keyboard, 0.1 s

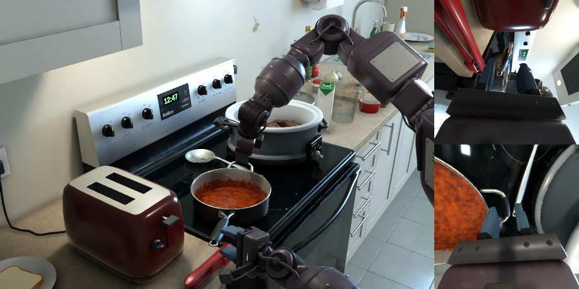R 80 671 1321, -13 93 33, 23 -30 93, 31. L 26 680 890, -67 15 73, 3 -98 22, 42. Camera 778, 0 43 90, 100 0 0

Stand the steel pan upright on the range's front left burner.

R> d2 r19 s5 z40 L> d11 r7 s11 z40
